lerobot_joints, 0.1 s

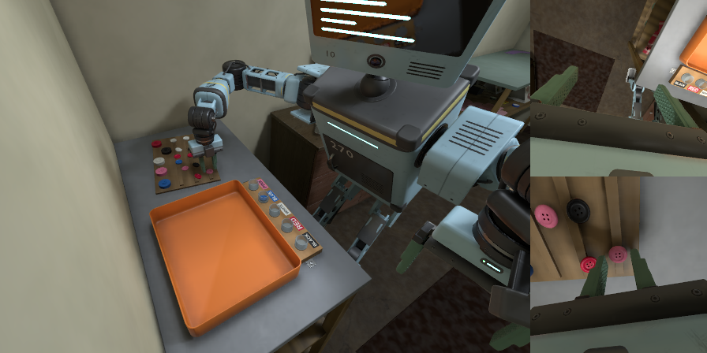R joints 124 73 -102 114 -93 82 -40, 446 -386 39, 0 -1 -100, -99 16 0, 34. L joints 0 125 49 100 -59 97 -146, 460 363 299, 0 1 -100, 0 -100 -1, 110. Torso joints 356. Base. Camera 748 319 628, -48 -59 -65, -78 62 3
{"right_j1.pos": 124.5, "right_j2.pos": 73.2, "right_j3.pos": -101.5, "right_j4.pos": 114.3, "right_j5.pos": -92.6, "right_j6.pos": 82.5, "right_j7.pos": -39.6, "right_grip.pos": 30, "left_j1.pos": 0.3, "left_j2.pos": 124.9, "left_j3.pos": 48.8, "left_j4.pos": 99.7, "left_j5.pos": -58.8, "left_j6.pos": 96.6, "left_j7.pos": -145.5, "left_grip.pos": 100, "t1.pos": 355.9, "forward.pos": 0.0, "left.pos": 0.0, "turn_left.pos": 0.0}

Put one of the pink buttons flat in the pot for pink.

{"right_j1.pos": 124.0, "right_j2.pos": 73.0, "right_j3.pos": -103.1, "right_j4.pos": 114.2, "right_j5.pos": -93.6, "right_j6.pos": 80.5, "right_j7.pos": -39.4, "right_grip.pos": 31, "left_j1.pos": 0.3, "left_j2.pos": 124.9, "left_j3.pos": 48.8, "left_j4.pos": 99.8, "left_j5.pos": -58.8, "left_j6.pos": 96.6, "left_j7.pos": -145.5, "left_grip.pos": 100, "t1.pos": 355.9, "forward.pos": -0.1, "left.pos": 0.1, "turn_left.pos": 0.0}
